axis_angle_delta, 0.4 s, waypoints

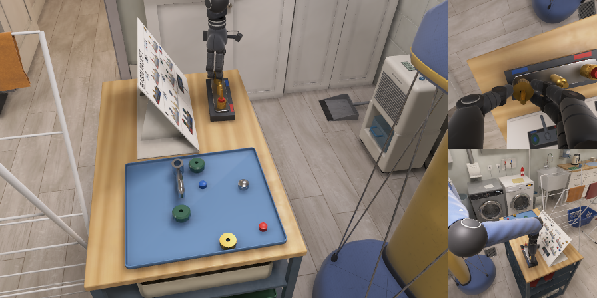R 492 -677 80, -1 -1 -100, 52 86 -1, 31, tips 0 -28 177, 15 25 178, -15 26 177. Camera 881 475 837, -25 -68 -69, -94 34 0

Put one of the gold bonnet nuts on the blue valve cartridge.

position: 0.0 0.2 0.0; rotation: 0.00 -0.01 -1.00 43.8; gripper: 1.6; thumb: 0.0 0.7 -0.2; index: 0.0 -0.3 -0.1; middle: 0.0 -0.4 -0.1
